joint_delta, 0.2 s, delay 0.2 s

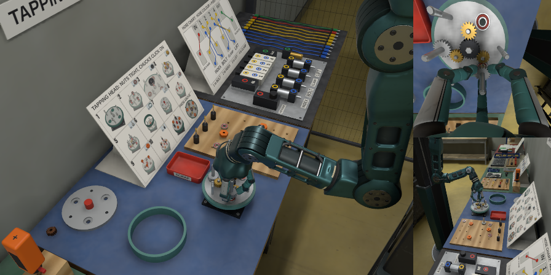R joints -24 -18 126 -25 -76 -141, 319 57 78, 0 -1 -100, -96 26 0, 23, tips 0 -19 152, 18 10 152, -17 10 152. Torso joints 827. Base. Camera -31 573 846, 47 -56 -68, -77 -64 -1

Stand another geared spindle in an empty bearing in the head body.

R503497495501511502485t500512494i484491492m515491492 B500500500
